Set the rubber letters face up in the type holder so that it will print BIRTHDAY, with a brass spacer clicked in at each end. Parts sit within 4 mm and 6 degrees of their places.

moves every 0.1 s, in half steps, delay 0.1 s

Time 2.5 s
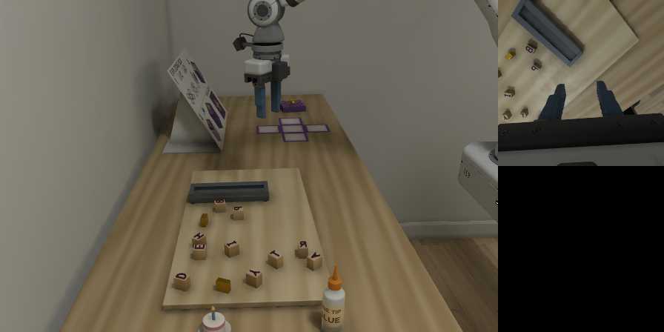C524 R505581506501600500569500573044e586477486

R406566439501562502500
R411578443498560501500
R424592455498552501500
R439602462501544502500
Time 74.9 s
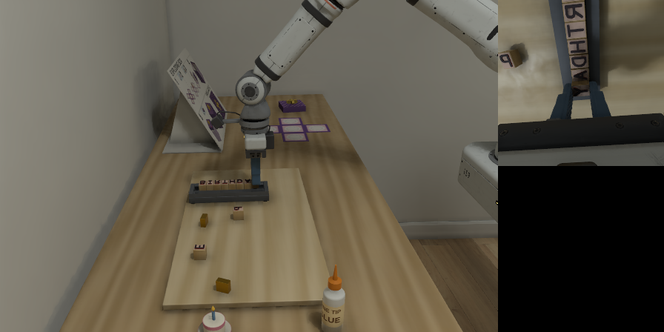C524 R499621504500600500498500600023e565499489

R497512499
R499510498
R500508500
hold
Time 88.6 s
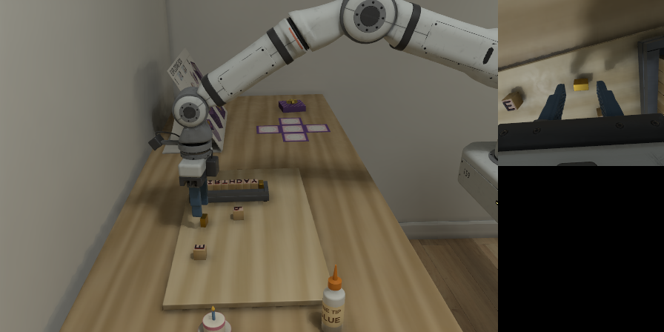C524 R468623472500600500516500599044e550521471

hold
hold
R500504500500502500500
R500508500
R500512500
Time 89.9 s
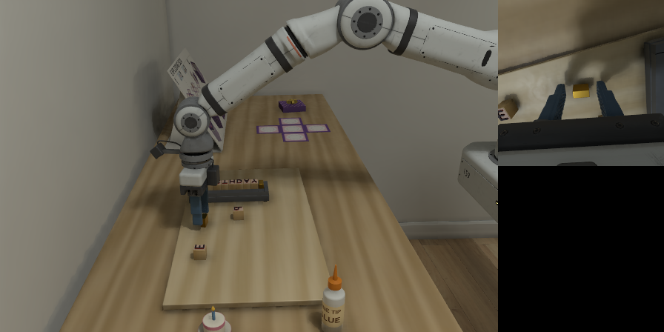C524 R468628472500600500517500599044e549524471

R500502500
hold
hold
R500500500500500500470
hold
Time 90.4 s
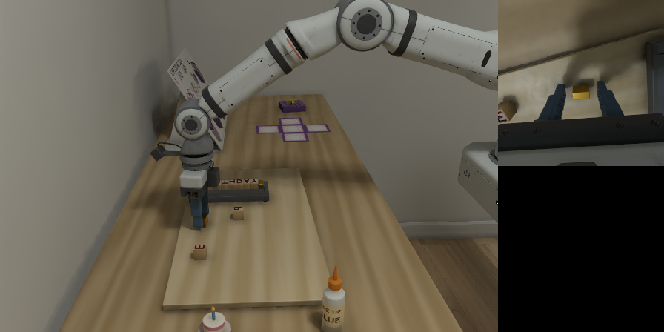C524 R468629472500600500517500599044e549525471

hold
hold
hold
hold
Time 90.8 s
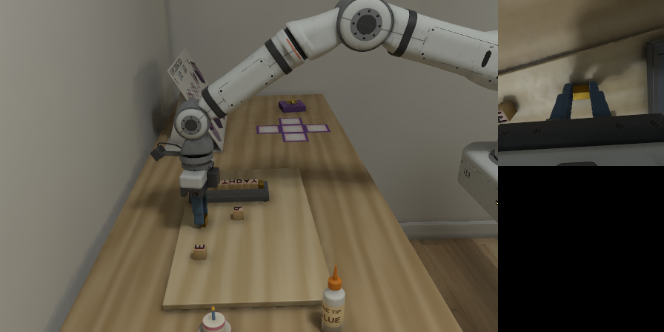C524 R468629472500600500517500599023e549525471

R502496499
R502486499
R501470502
R498450508500498500500
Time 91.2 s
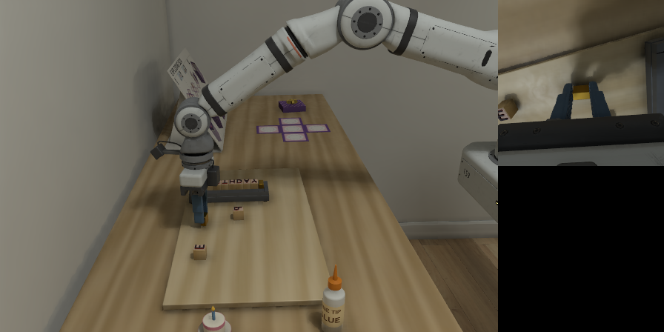C524 R468627472500600500517500599023e549524471

R494436523500496500500
R488438554500492500500
R482448586500486500500
R477468605500482500500
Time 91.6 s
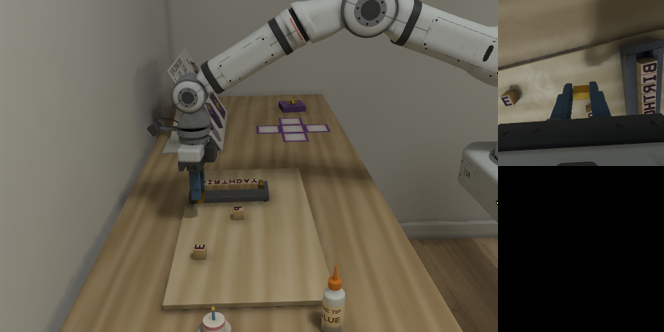C524 R466615479500600500513500599023e551519474

R477486605500482500500
R480504590502486499500
R485514569502490499500
R492518540500494500500
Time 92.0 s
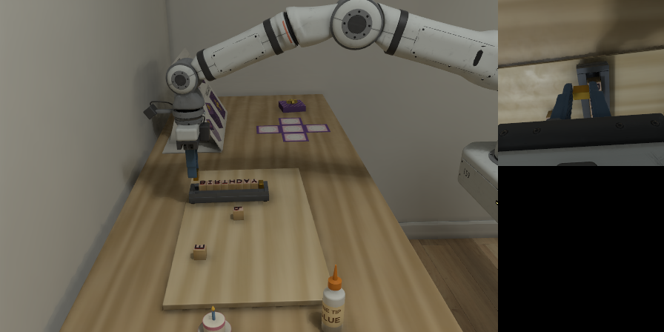C524 R462613500500600500501500600023e550526485

R497516520500496500500
R499508507
hold
hold
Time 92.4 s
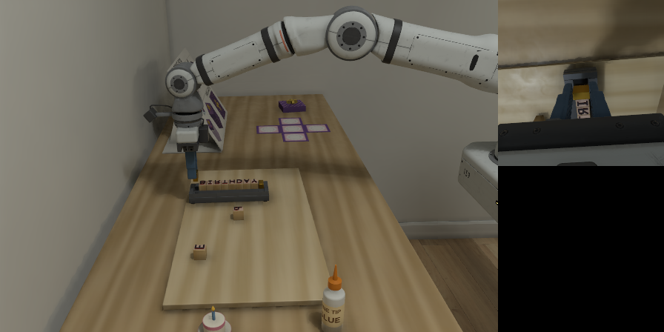C524 R461616504500600500498500600023e549532488

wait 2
R500500500
R500504500
R499510498
R499512498
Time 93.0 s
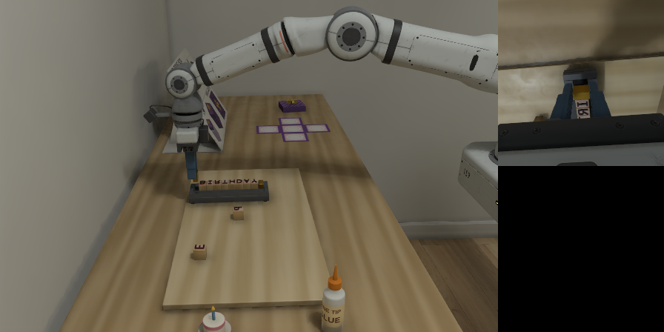C524 R461617504500600500499500600023e548532488

R499512498501500502500
R500510500
R502510499
R504510500
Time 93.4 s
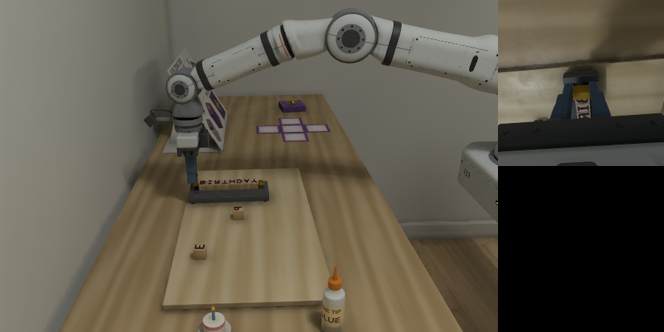C524 R460619503500600501499499600023e548533488

R504510500
R504510500
R503512501
R500512500
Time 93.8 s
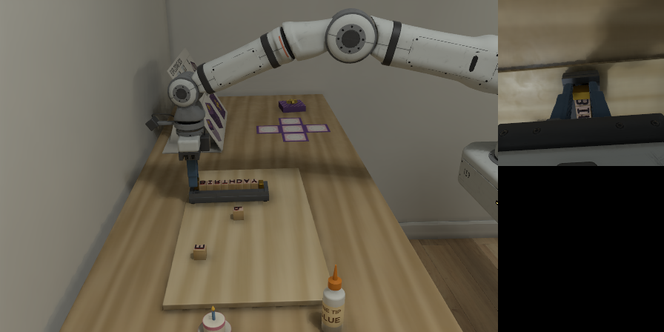C524 R461622503500600501499499600023e548533488

R500510500
R500510500
R500510500
R500512500
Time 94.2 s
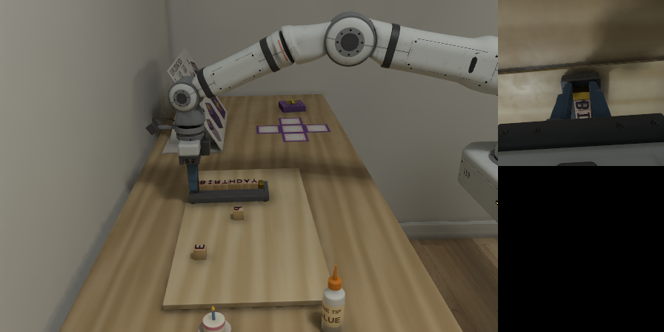C524 R461624503500600501499499600023e548535488

R500512500
hold
hold
R500506500
R500502500
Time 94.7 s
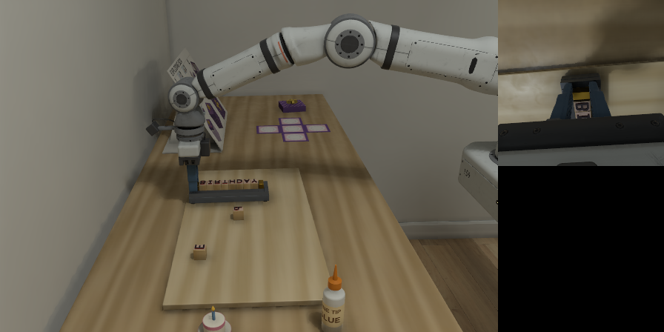C524 R461624503499600500499500600023e548536488

R500496500
hold
hold
R500492500
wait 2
R502498499
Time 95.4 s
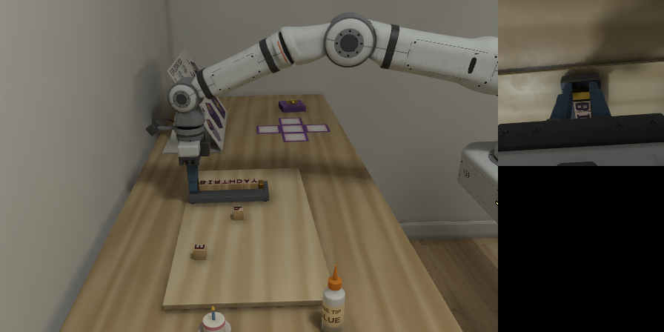C524 R461624503499600500499500600023e548535488

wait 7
R500498500500500500523
hold
hold
hold
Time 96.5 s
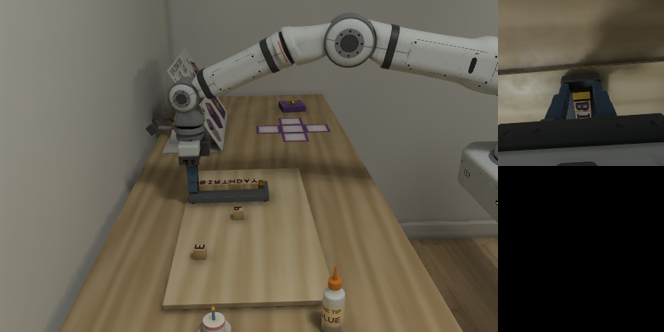C524 R461624503499600500499500600037e548535488

hold
hold
R502496499
R502480499
R502458499
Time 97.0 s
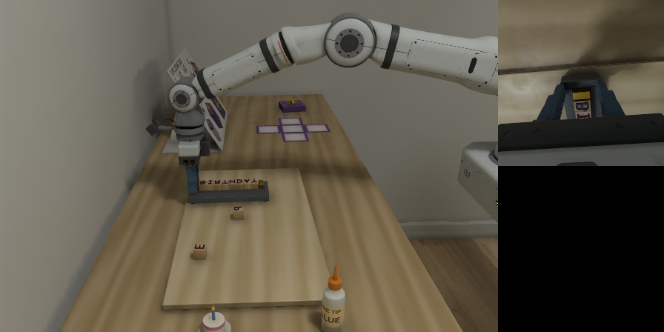C524 R461624503500600500499500600046e548535488

R504428500
R514406501
R534390500
R554394499
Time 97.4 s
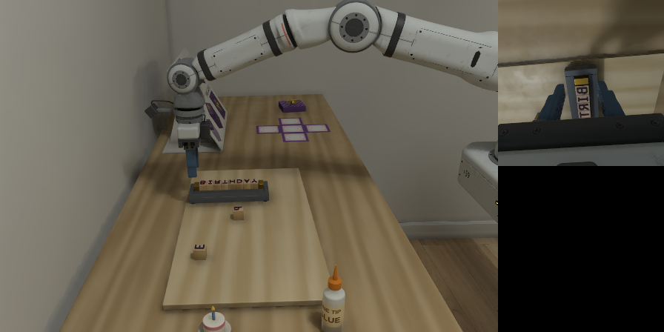C524 R462611503499600500499500600046e550526487

R567416498
R568448500
R550480501
R531498499
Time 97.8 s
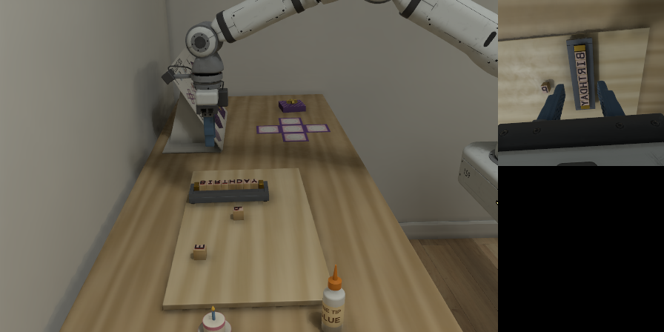C524 R474593503499600501499499600046e561503487

R513506500
R504502500
hold
hold
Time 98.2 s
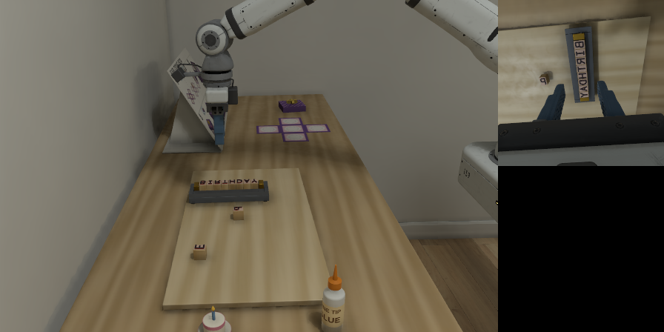C524 R479593503499600500499500600046e563500486

hold
hold
hold
hold
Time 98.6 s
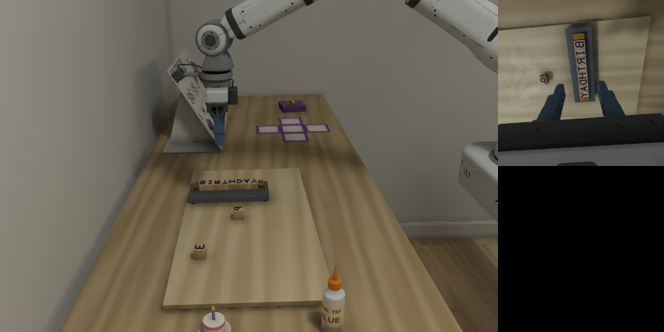C524 R479593503499600500499500600046e563500486

hold
hold
hold
hold
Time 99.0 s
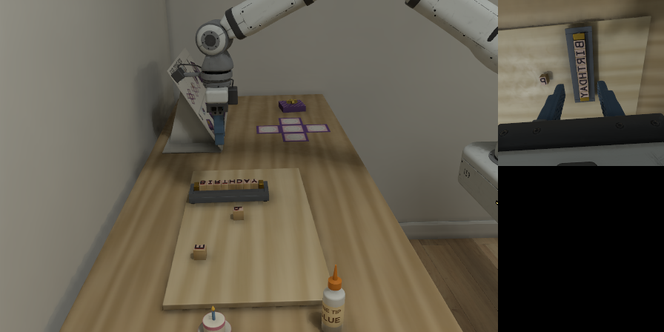C524 R479593503499600500499500600046e563500486

done
